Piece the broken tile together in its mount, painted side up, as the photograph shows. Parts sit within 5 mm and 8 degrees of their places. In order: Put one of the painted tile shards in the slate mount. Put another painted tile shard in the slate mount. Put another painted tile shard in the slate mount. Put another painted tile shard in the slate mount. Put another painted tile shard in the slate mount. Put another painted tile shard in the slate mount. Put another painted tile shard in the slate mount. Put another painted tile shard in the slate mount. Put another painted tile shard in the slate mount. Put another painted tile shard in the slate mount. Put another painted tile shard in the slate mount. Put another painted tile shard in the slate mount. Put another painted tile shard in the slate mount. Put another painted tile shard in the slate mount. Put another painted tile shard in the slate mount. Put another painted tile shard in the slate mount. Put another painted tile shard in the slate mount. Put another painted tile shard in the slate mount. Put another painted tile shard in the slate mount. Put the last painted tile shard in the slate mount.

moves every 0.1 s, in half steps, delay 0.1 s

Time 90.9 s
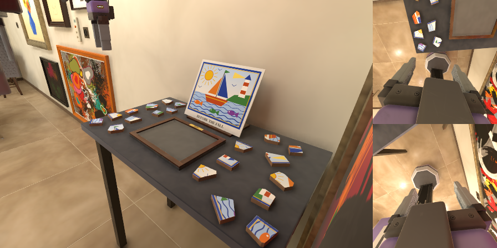C526 R433521320500600500552500415094e425480237 L427520430500600500552500415094e346453412

hold
R498500501
R493504508497496503500
R481512517495492509500e500474520
R471520529494488516500e498454534
R463530539491486519500e491434548
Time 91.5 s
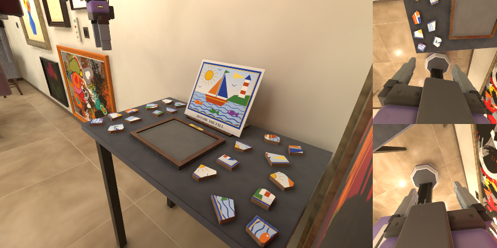C526 R430522322496600498555501417094e425476240 L427520430500600500552500415094e346453412

R460536547491486524500e485420564
R463544550491488524500e476410577
R477548550494492520500e463404587
R497550546497500512500e450404593
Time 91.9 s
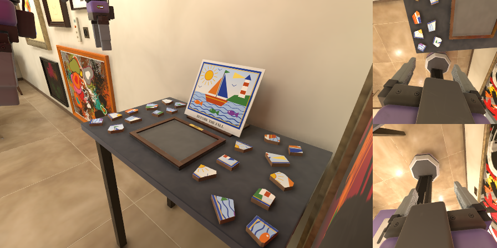C526 R424529329483598492561504421094e422462252 L427520430500600500552500415094e346453412

R521548541502506504500e438408594
R546542534506510493500e428416592
R568532524510514482500e422426588
R584520515511514475500e420440580
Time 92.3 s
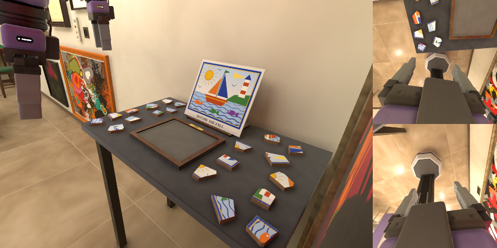C526 R429536335483598493558504419094e411448267 L427520430500600500552500415094e346453412

R587508507510512474500e426454569
R578498502508510474500e440468556
R562494500507506477500e455478540
R539494500504504485500e471488524
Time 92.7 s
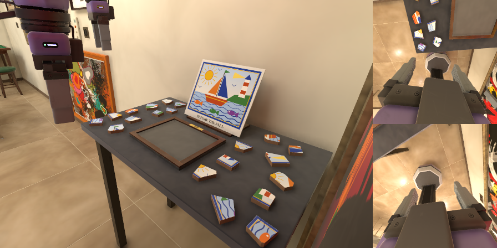C526 R442537336497600499553501415094e401442277 L427520430500600500552500415094e346453412

hold
hold
hold
hold
B500500499
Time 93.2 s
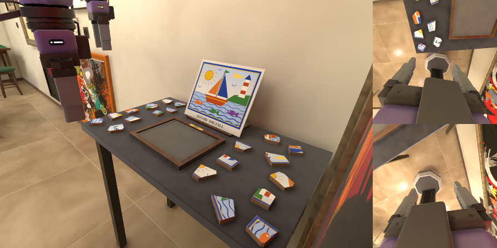C526 R445537336500600500552500415094e399441278 L427520430500600500552500415094e346453412

B500500491
B500500476
R500500496 L501500497 B500500458
B500500444
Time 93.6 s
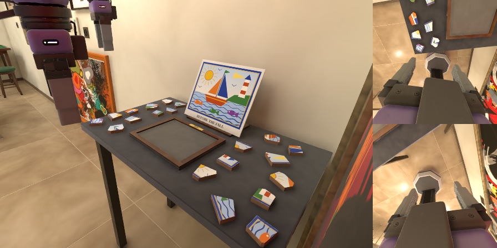C526 R445537330500600500547500412094e396441274 L433520424500600500547500412094e351453410

L504498494 B500500435
L502498495 B500500431
B500500431
B500500438
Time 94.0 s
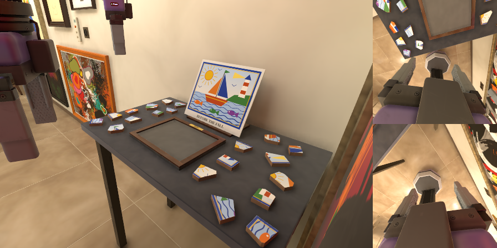C526 R444537305500600500529500404094e385441261 L451520400500600500529500404094e368453404

B500500449
B500500464
R499500503 B500500480
L498500505 B503500494
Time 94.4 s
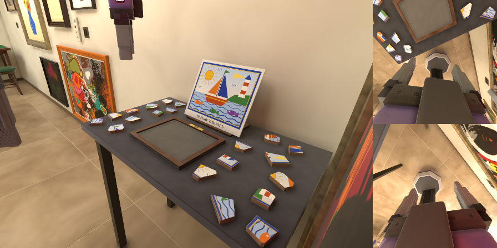C526 R441537292500600500518500402094e378441255 L459520385500600500517500402094e377453398

R500500504 B513500501
L501502506 B526500502
B538500501
R512506501 B548500500
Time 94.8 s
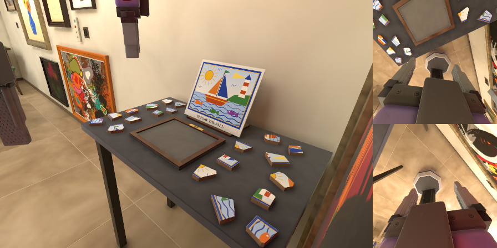C526 R449536294501600500518500402094e387441257 L467519387501600500518500402094e386453400

B557500500
B563500500
B566500500
B566500499
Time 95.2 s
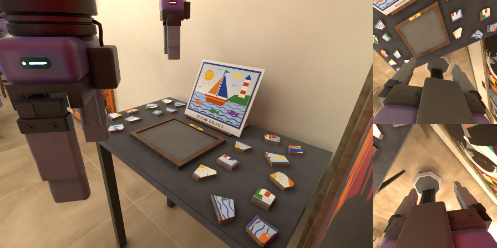C526 R475537299500600500518500402094e412441261 L493520392500600500518500402094e411453405

B564500499
B558500500
B551500500
B541500500
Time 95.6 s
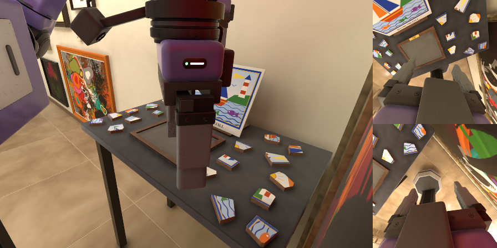C526 R501537303500600500518500402094e437441266 L519520396500600500518500402094e436453409

B530500500
B516500500
B505500502
B500500510
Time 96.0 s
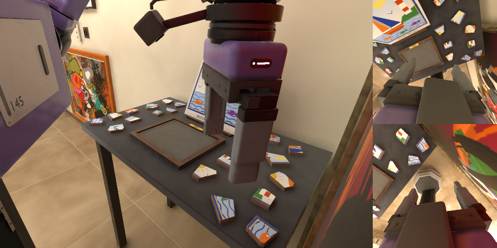C526 R509537304499600500518500402094e445441267 L527520398500600500518500402094e444453410

B499500524
R499498503 B500500538
L503504507 B500500550
R503500507 L501502506 B500500559
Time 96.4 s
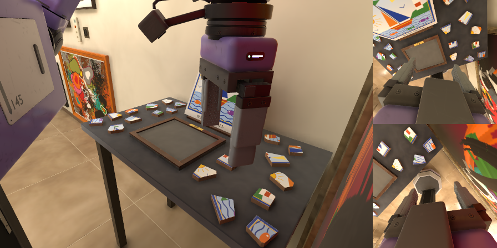C526 R511537316500600500527500404094e451441272 L519520410500600500527500404094e436453415

B500500567
L494496501 B500500573
B500500577
B500500579
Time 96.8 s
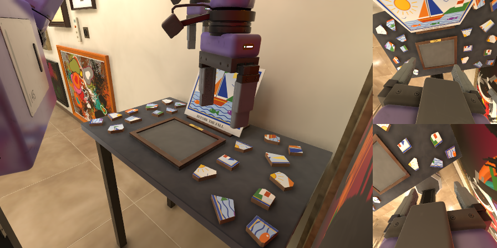C526 R512537341500600500547500412094e463441286 L500520435500600500547500411094e418453422

B500500578
B500500574
B500500567
B500500559
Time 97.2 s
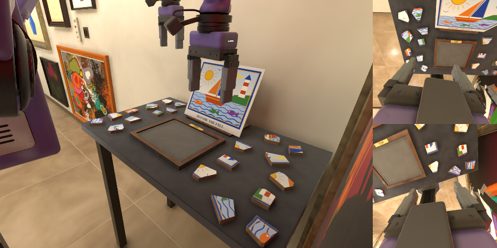C526 R508537367500600500565500424094e472441302 L476520456500600500565500424094e399453426

B500500549
B500500538
L504500498 B500500525
R501500497 B500500512
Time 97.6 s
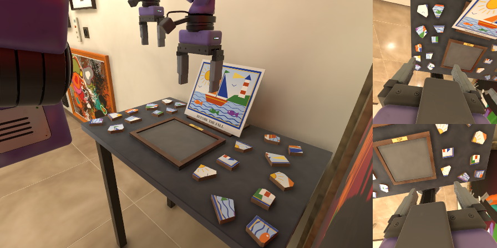C526 R503537380500600500573500432094e475441312 L461520465500600500573500432094e388453426

R502500495 L505500496
hold
hold
R500500500
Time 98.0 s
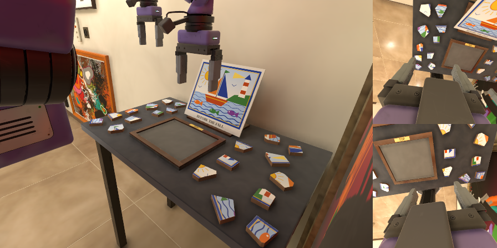C526 R503537380500600500574500432094e475441312 L461520465500600500573500432094e388453425

hold
hold
hold
hold
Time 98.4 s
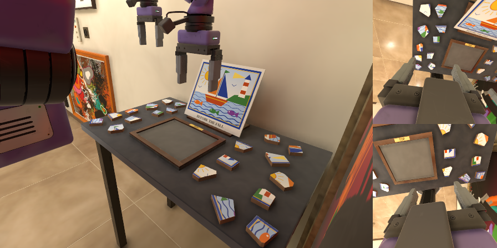C526 R503537380500600500573500432094e475441312 L461520465500600500573500432094e388453425

R504502498500502500500
R517516488500512500500e508504498
R544544467501532497500e524508495
R577586432502560495500e543518489
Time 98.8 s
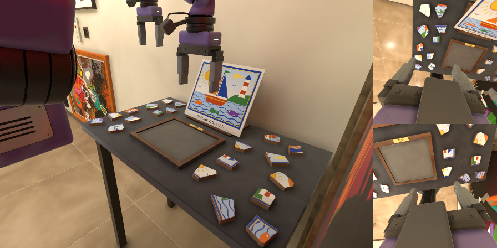C526 R506539378500600500569500428094e477442312 L461520465500600500573500432094e388453425

R599626393502584495500e563526484
R599660356502602495500e574536479
R578676328501608497500e579544475
R541674316502608499500e575548472
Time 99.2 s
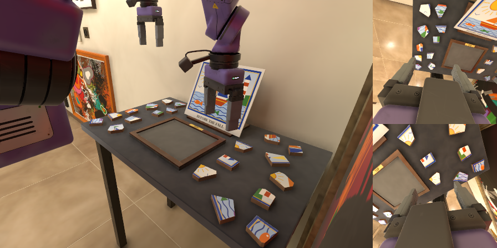C526 R521562358503600500525499403094e488447309 L461520465500600500573500432094e388453425

R506656326501596502500e566546472
R481624353502580504500e551538477
R473586393502556504500e535528486
R479546439501532502500e519516494
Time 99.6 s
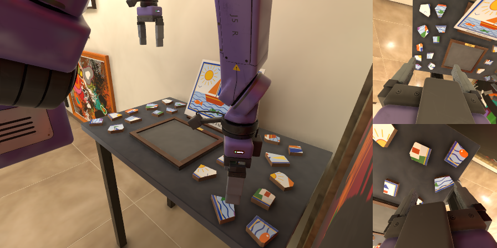C526 R521585333500600500477500403094e498454304 L461520465500600500573500432094e388453425

R489520472e508506498
R496506491e501502502
R499502498498502501500e499500503
R500500500e499500503
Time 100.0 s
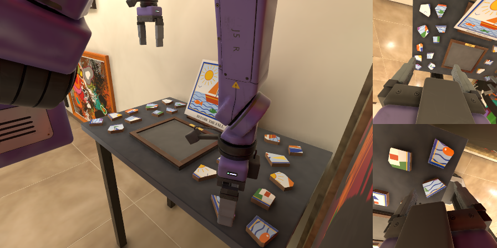C526 R520587330500600500471500404094e499455304 L461520465500600500573500432094e388453425

hold
hold
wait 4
R496498502500500500487
R495498502
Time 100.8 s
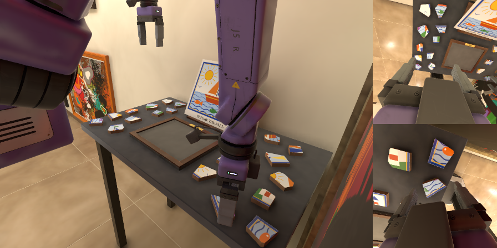C526 R520587330500600500471500404093e499455304 L461520465500600500573500432094e388453425

R491498504
R491500504500498500500
R493506503
R496512502
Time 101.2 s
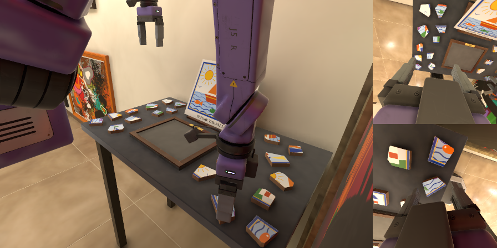C526 R519587330500600500471500404081e498455305 L461520465500600500573500432094e388453425

R498520501
R498526501
R498528501
R500524500
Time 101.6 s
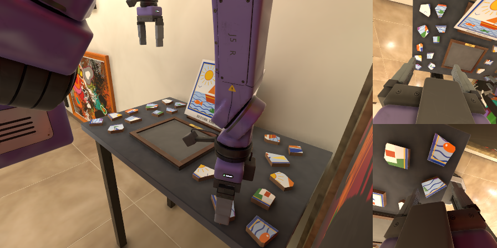C526 R518590330500600500471500404081e501457309 L461520465500600500573500432094e388453425

R500516500
R500510500502500499479
hold
hold
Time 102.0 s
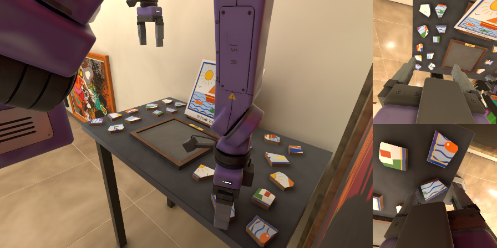C526 R519593330500600500471500404065e502458311 L461520465500600500573500432094e388453425

R500502500500500500500
R500500500 L499502498
R500492500500500500492 L494512492500508500500
R498484501 L486528484500516500500
